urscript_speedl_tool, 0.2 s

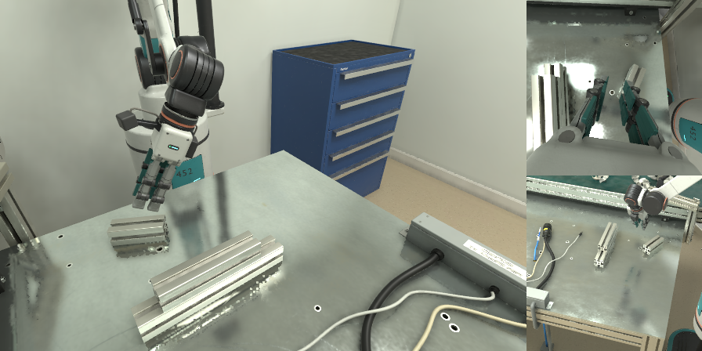R -226 345 469, -45 88 -17, -34 0 94, 30. Camera 505, 0 54 84, 100 0 0

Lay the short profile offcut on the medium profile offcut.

speedl(in_tool([-0.016, 0.036, 0.032, -0.05, 0.01, 0.07]), a=5)
rq_move(107)
